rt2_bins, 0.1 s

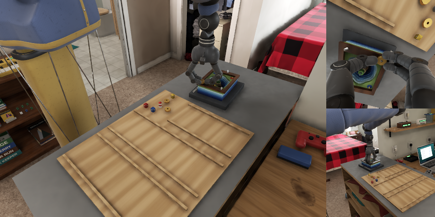R 761 55 939, 0 1 -100, -100 -6 0, 11, tips 0 -18 158, 15 13 159, -15 17 160. Camera 953 -727 1438, -35 69 -63, 91 42 -4

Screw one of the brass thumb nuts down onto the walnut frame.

0 128 128 128 128 129 90 255 128 128 128 128 128 128 128 128 128
